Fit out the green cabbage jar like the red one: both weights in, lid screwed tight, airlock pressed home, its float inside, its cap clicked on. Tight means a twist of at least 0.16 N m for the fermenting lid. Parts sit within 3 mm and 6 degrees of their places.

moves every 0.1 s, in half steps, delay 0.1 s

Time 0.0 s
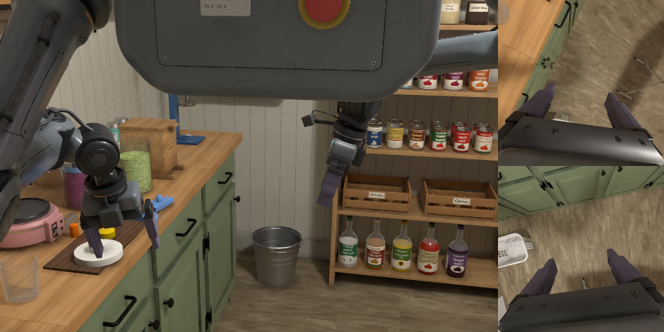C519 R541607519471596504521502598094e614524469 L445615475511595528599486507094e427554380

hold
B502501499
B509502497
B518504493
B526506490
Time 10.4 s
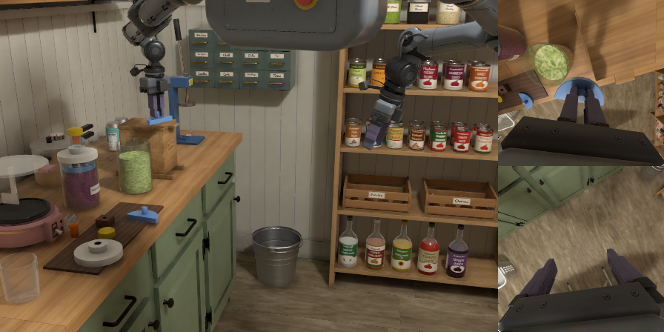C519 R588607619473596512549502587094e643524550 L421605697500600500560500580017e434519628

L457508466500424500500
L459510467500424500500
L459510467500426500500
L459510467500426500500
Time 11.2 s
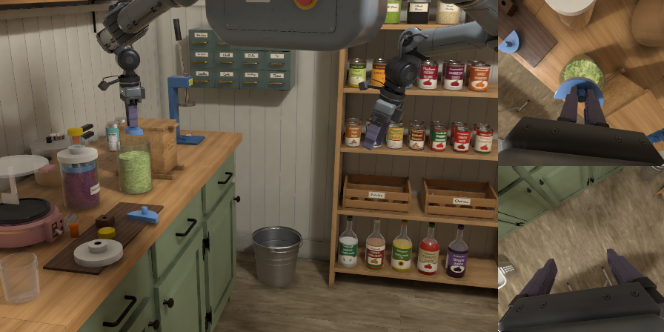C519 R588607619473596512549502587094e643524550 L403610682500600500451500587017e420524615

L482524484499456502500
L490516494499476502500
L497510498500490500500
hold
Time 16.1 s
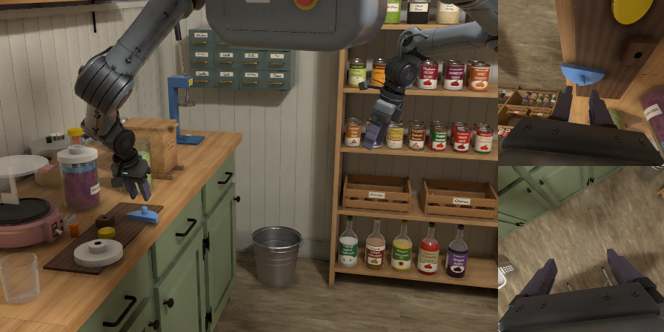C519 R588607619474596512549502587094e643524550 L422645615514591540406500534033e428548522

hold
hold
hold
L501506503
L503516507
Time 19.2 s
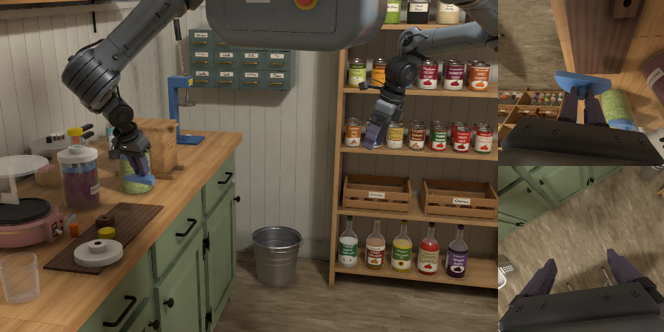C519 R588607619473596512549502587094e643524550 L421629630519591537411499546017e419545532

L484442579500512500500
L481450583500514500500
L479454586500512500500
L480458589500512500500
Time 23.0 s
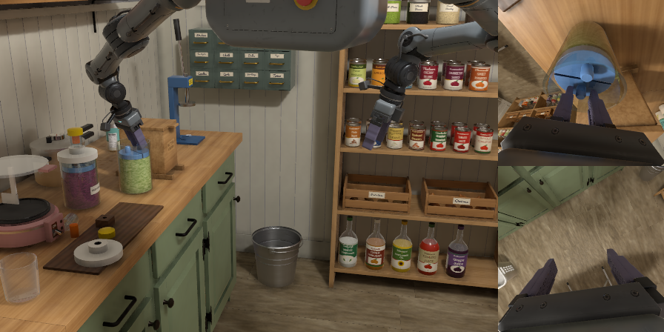C519 R588607619473596512549502587094e643524550 L408628688528591531428499569030e421531610

L500470496498500499536
L497458482497496498500e464502452
L498452468496492500500
L498462447493488500500
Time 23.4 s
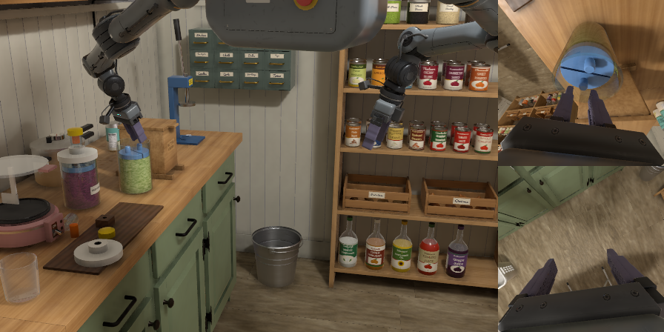C519 R588607619473596512549502587094e643524550 L408621686528591530426501567030e416531604

L498478428489484498500
L498492409487480499500
L497502399488478500500
L498512393488478500500
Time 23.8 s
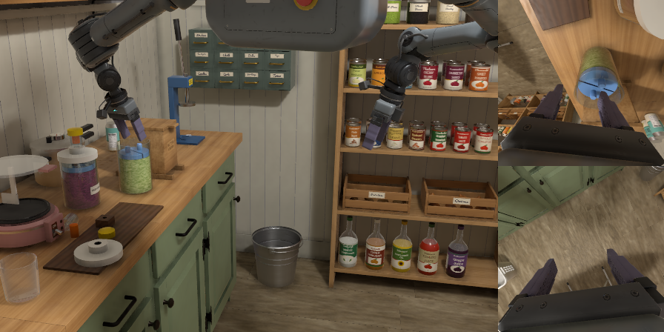C519 R588607619473596512549502587094e643524550 L408616669524593526418506557066e407532585

L498518390486476500500
L497520392486476500500
L496522394487478502500
L497524392487478502500
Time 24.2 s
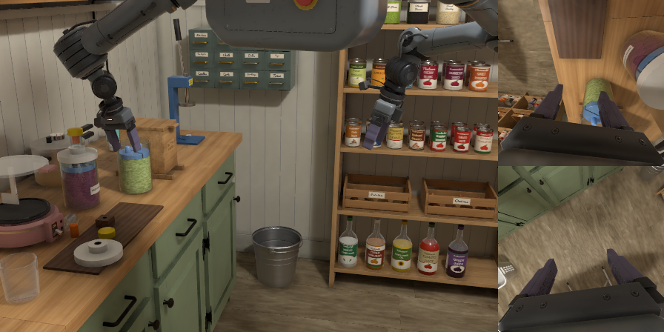C519 R588607619473596512549502587094e643524550 L407620645519596521409510540066e405536563

L498524393489476503500
L498526393489476503500e523510413
L498528393489476503500e528508416
L497528395489476503500e531504420
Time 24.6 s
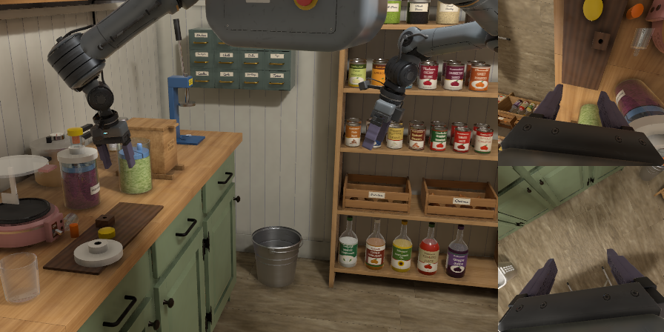C519 R588607619473596512549502587094e643524550 L406625621514598515403510522066e409538543

L496530394489476503500e539508423
L497532395491474504500e542506425
L499532396490476505500e543500428
L496532396490476505500
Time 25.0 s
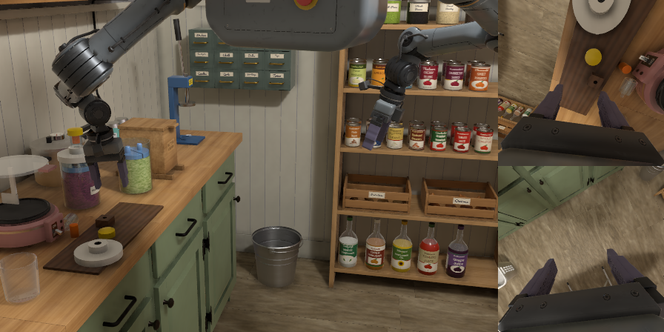C519 R588608619473596512549502587094e643524550 L406632597509599510400509501066e417539525

L497532399492476505500e561508437
L497534399492476505500e576522442
L497538402491476506500e580524451
L498538409491478506500e563512459
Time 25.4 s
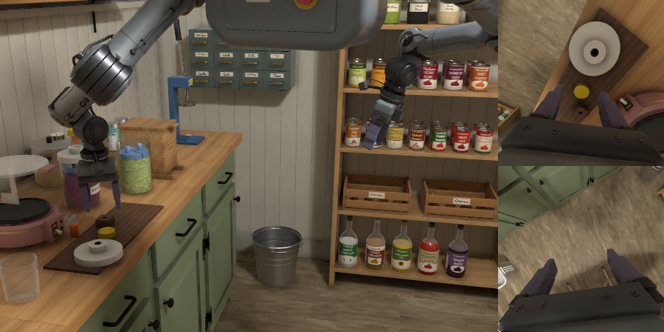C519 R588608619474596512549502587094e643523550 L405640575504600505402505482066e430541511

L500538425492482505500e544502471
L498532447495486504500
L498522473499492502500
L499514490
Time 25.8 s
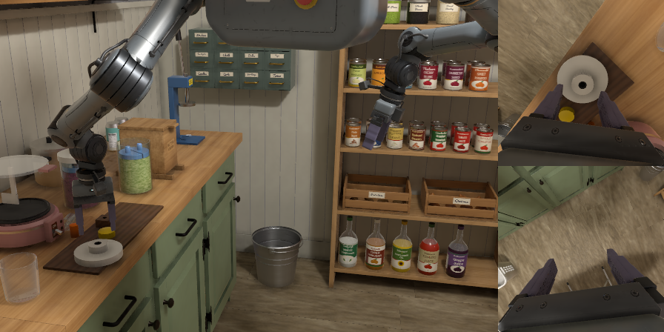C519 R588607619474596512549502587094e643523550 L405647560500600500405500470066e441543504

hold
hold
hold
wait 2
L500510500
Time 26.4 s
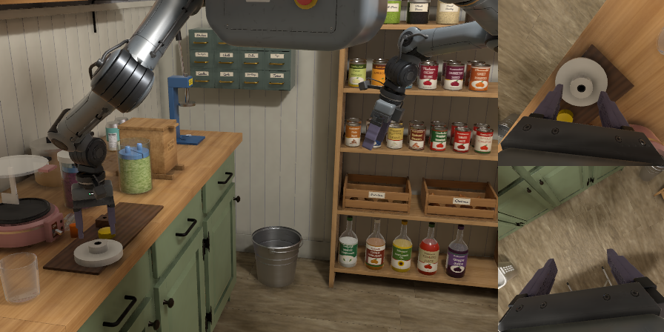C519 R588607619473596512549502587094e643523550 L405648559500600500405500470066e442543504

L500524500
L500538500
L499542502
L502534501
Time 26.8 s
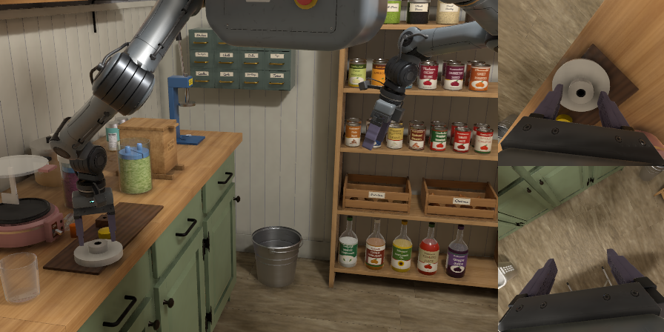C519 R588607619474596512549502587094e643523550 L404655559500600500405501470066e442545506

L500520500
L500510500
hold
L500500500
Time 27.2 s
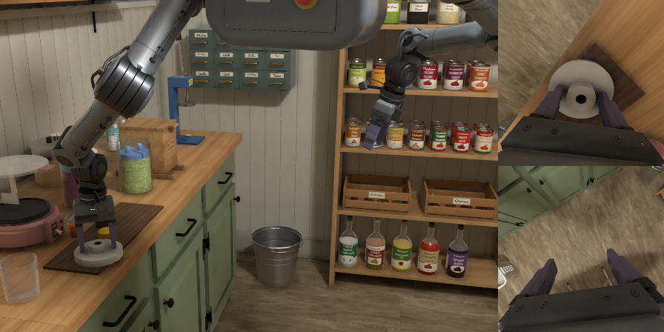C519 R588607619474596512549502587094e643523550 L404659559500600500405500470066e441547508

L500498500500500500470
hold
L500500500
hold
hold
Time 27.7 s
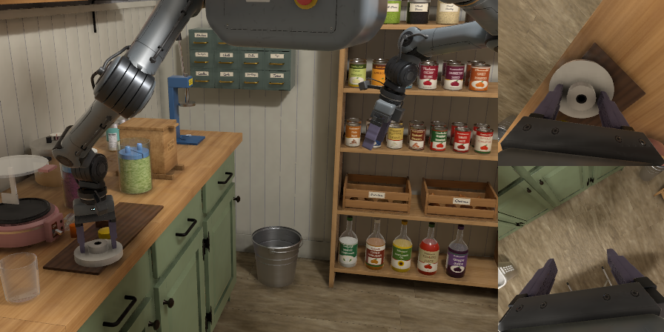C519 R588607619474596512549502587094e643523550 L404658559500600500405500470066e441547508

hold
hold
hold
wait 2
L501486503500498500500
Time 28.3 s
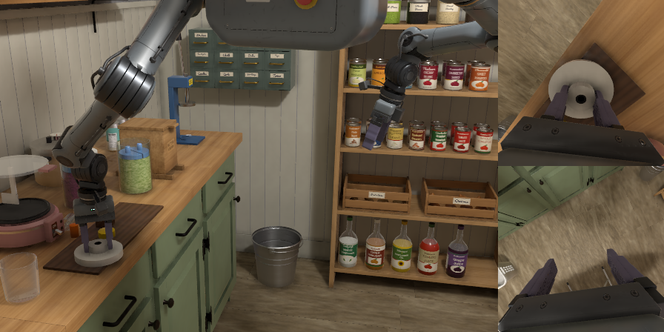C519 R588607619474596512549502587094e643523550 L404658559500600500405500470046e441547508

L501470510500496500500
L498452529500490500500
L499440551500484500500
L499440573500478500500
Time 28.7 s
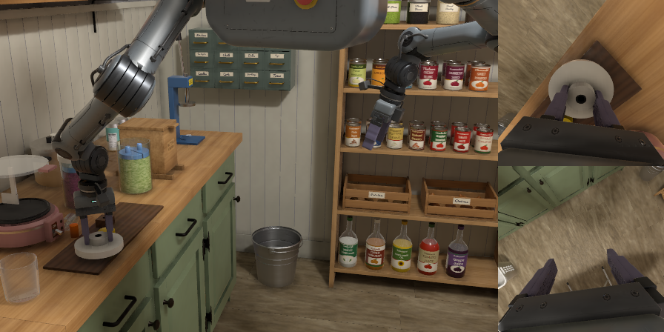C519 R588608619474596512549502587094e643523550 L405652562500600500406500466046e441546507

L498446586500476500500
L498448593500476500500
L499450596500474500500e441508565
L498454598498474499500e417484569
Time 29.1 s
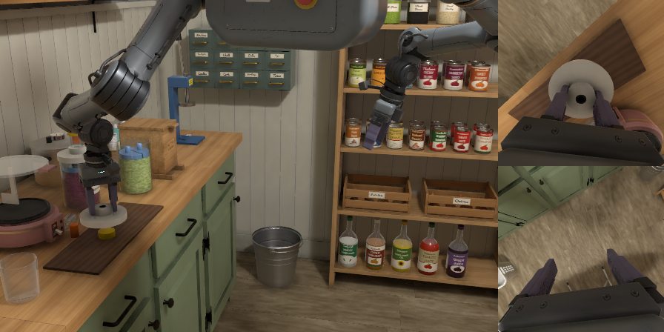C519 R588607619474596512549502587094e643523550 L404640580500600501413500450046e437550516

L496456597498474499500e409470575
L500456599500472500500e412462582
L500458599501472498500e419456589
L499460600501474498500e426450596
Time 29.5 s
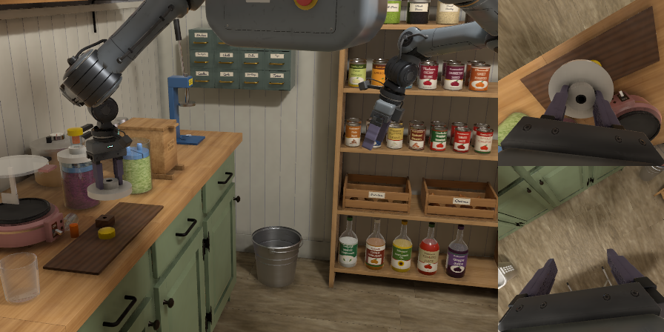C519 R588608619474596512549502587094e643524550 L404630602499600500425499434046e418544532

L500462599500474500500e436446599
L500462599500474500500e447444604
L499462600500474500500e457438607
L499464600500474500500e468438608
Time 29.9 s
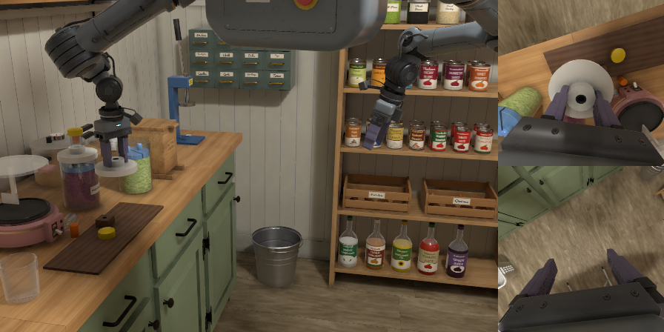C519 R588607619474596512549502587094e643524550 L404621624500600500440500420046e403533554

L500468602500474500500e487454605
L502470603501474498500e502466603
L500470602501474498500e513474600
L499476596502476501500e518474592
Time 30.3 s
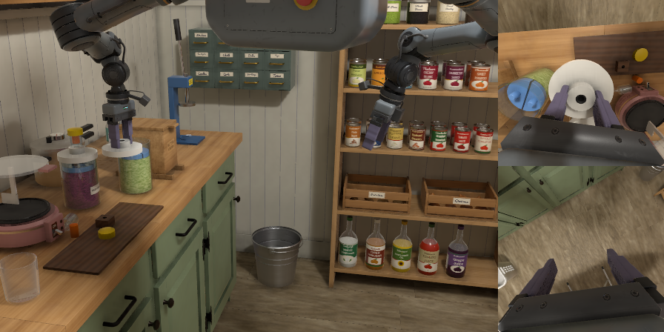C519 R588607619474596512549502587094e643524550 L404614647500600500457500410046e400522578

L500482587502478501500e524480586
L499486577500482500500
L499492566500484500500
L499498558502486501500
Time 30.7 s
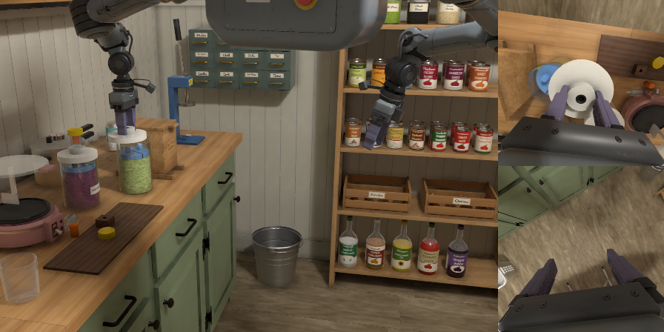C519 R588607619474596512549502587094e643524550 L404610666500600500473500404046e405518598

L501504555502486501500
L500514557500486500500
L501524555500486500500e570532562
L505524538502490501500e552526542
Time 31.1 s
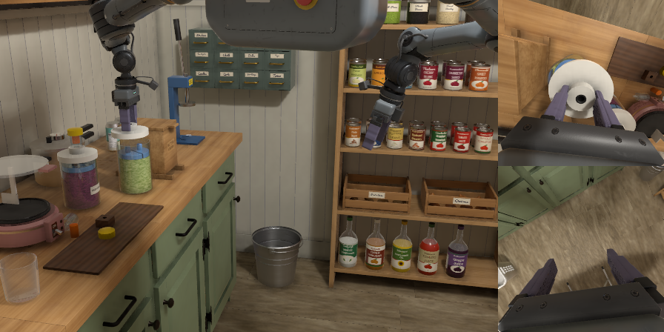C519 R588608619474596512549502587094e643524550 L403611678500600500484500401046e415521611

L506520513500496500500e525514516
L500508504
L501502503
hold
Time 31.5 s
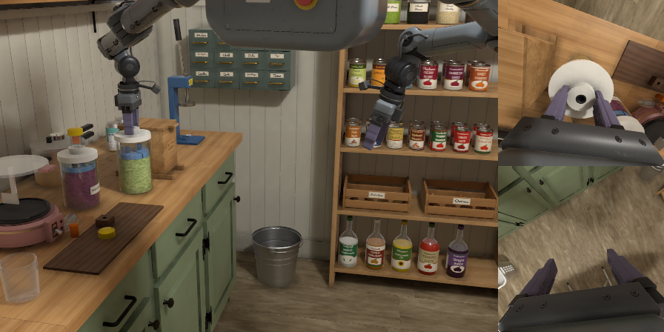C519 R588608619474596512549502587094e643524550 L403615683500600500489500401046e423524617

hold
hold
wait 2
L500504500
L499512502
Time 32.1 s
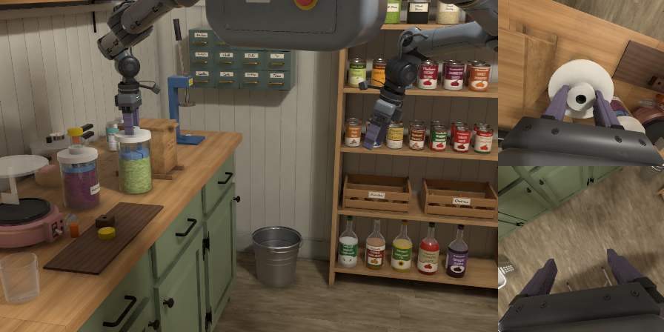C519 R588607619474596512549502587094e643524550 L404615683500600500489500401046e423524617

L501518503
L502522501
L500520500
L501514503502500501500
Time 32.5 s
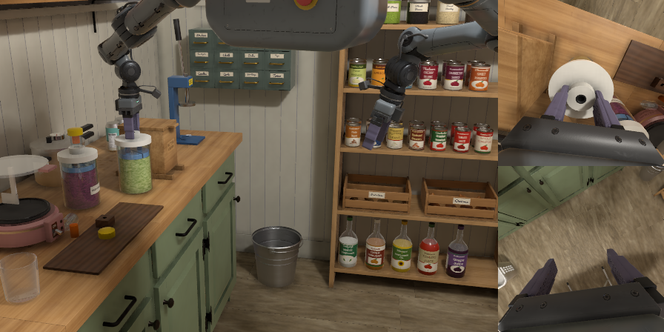C519 R588607619474596512549502587094e643524550 L404619683500600500489500401046e425525618

L501506503
hold
hold
L500506500502520501500
L501508498502546501500
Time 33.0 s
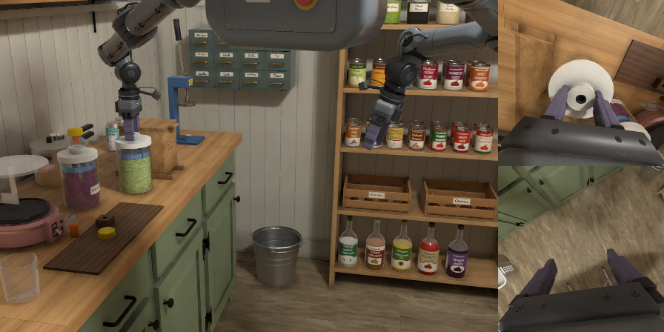C519 R588608619473596512549502587094e643524550 L404620683500600500489500401046e426526618

L502508501500572500500
L502508501500590500500
L502508501502600501500
L503508499502602501500
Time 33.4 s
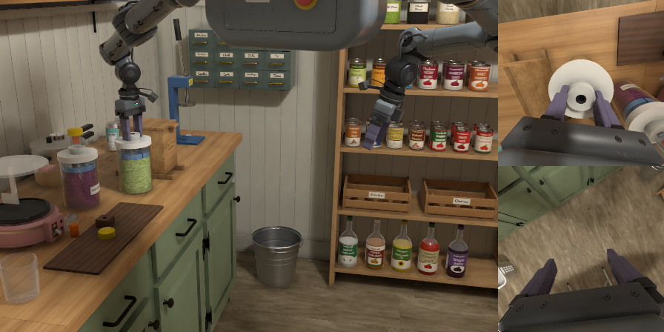C519 R588608619473596512549502587094e643524550 L404620683500600500442500418046e425525619

L502508501500602500500
L502508501500600500500
L503508499500600500500
L503508499500602500500
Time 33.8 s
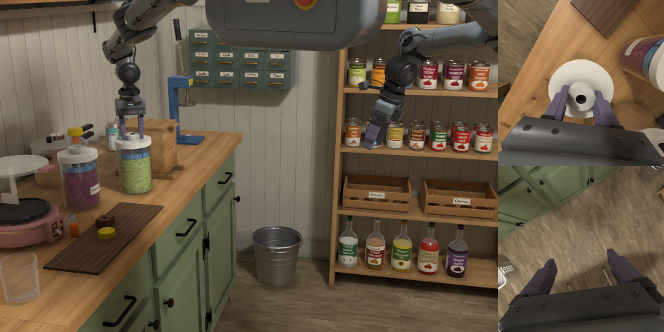C519 R588608619473596512549502587094e643524550 L404620683500600500402500481046e425523619

L503508499500602500500
L503508499500602500500
L503506499500602500500
L503506499500602500500
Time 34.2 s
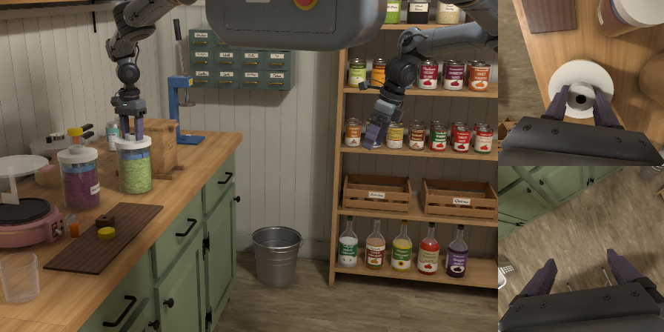C519 R588608619473596512549502587094e643524550 L404620683500600500416500555046e425522620

L503506499500602500500
L503506499500602500500
L503506499500600500500
L503506499500600500500
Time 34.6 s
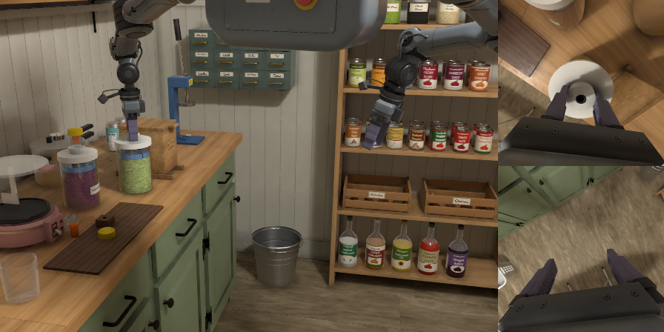C519 R588608619473596512549502587094e643524550 L404620683500600500479500598046e424520620

L503506499500602500500
L503506499500602500500
L503506499500602500500
L503506499500602500500
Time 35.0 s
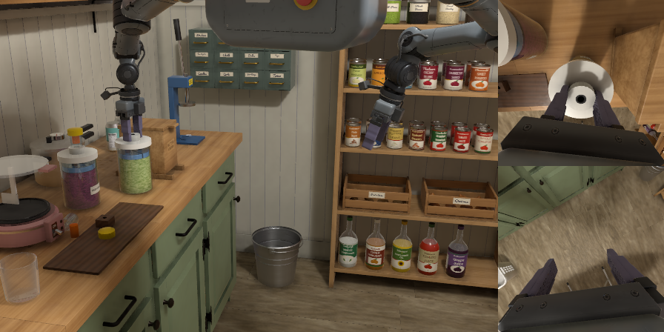C519 R588607619473596512549502587094e643524550 L404621683500600500552500585046e423518621

L503506499500602500500
L503506499500602500500
L503506499500602500500
L502506501500602500500
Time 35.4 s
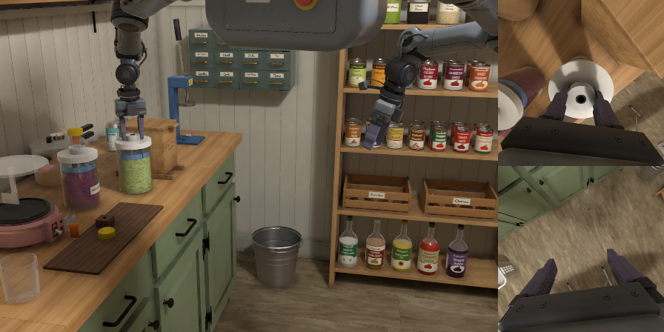C519 R588607619473596512549502587094e643524550 L404621683500600500597500525046e423515621

L502502501500600500500
L501500503500598500500
L501498503500580500500
L501498503500558500514
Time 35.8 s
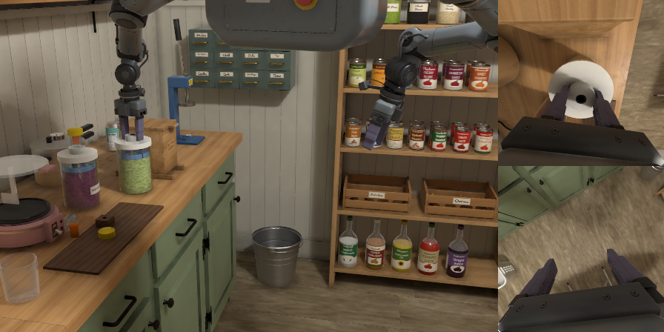C519 R588608619473596512549502587094e643524550 L404621683500600500587500451046e423513622

L501498503500530500500
L501498503500510500500
hold
hold
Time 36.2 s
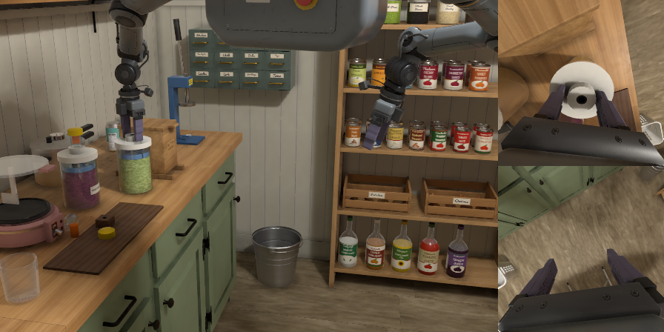C519 R588607619473596512549502587094e643524550 L404620684500600500571500430060e423513622

hold
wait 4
L499500497
hold
hold
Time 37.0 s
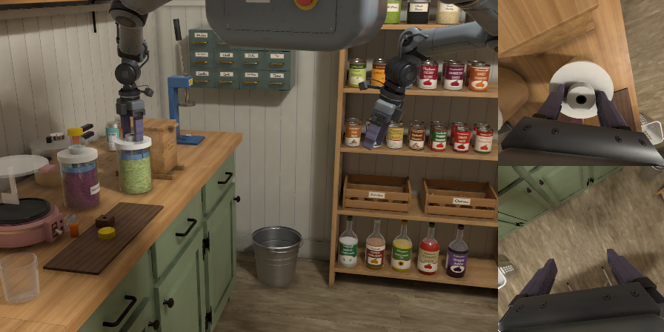C519 R588607619474596512549502587094e643524550 L404621683500600500571500430060e423513622

hold
L499500502500478500500
L499500502500454500500
L502500501500430500500
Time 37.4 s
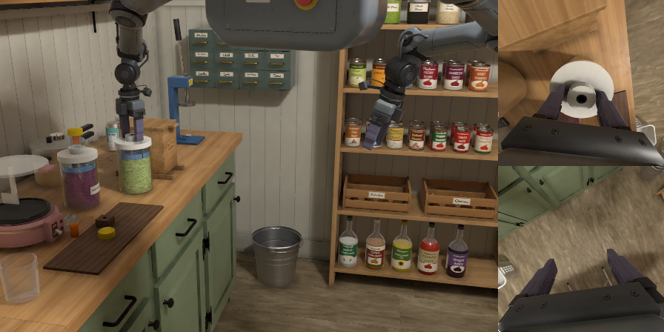C519 R588607619473596512549502587094e643524550 L403620684500600500579500438060e423513622

L501500498500412500500
L500500500500404500500
L498500499500402500500
L500500500500402500500
